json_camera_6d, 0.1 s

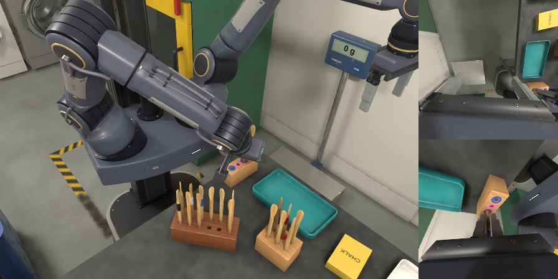R 92 40 852, 23 28 93, -92 -26 30, 13. L 408 -98 767, 0 75 66, -85 34 -39, 110. Camera 666, 0 -75 -66
{"right": {"position": [0.092, 0.040, 0.852], "rotation": [-0.323, 0.926, -0.195, -0.919, -0.258, 0.298], "gripper": 0.013}, "left": {"position": [0.408, -0.098, 0.767], "rotation": [0.520, 0.566, -0.640, -0.854, 0.342, -0.392], "gripper": 0.110}}

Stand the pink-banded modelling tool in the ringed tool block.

{"right": {"position": [0.092, 0.040, 0.852], "rotation": [-0.324, 0.926, -0.195, -0.919, -0.259, 0.298], "gripper": 0.013}, "left": {"position": [0.408, -0.098, 0.767], "rotation": [0.520, 0.565, -0.640, -0.854, 0.343, -0.391], "gripper": 0.110}}
